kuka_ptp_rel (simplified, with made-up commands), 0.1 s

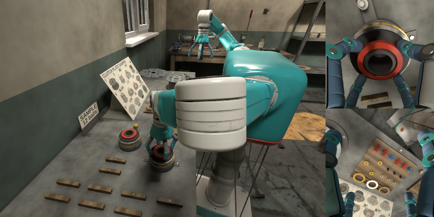R joints 91 87 -45 130 128 -106 -18, 280 -292 1152, 0 0 -100, 0 100 0, 126, tips 0 -72 123, 71 0 123, 0 71 123, -71 0 123. L joints 95 92 -106 138 -90 66 -80, 308 341 920, 0 0 -100, -79 -62 0, 66, tips 0 40 123, 40 0 123, 0 -39 123, -40 0 123. Torso joints 428. Camera 155 756 1366, 29 -81 -51, -94 -34 1

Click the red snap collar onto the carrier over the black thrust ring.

L: GRIP(69.8)
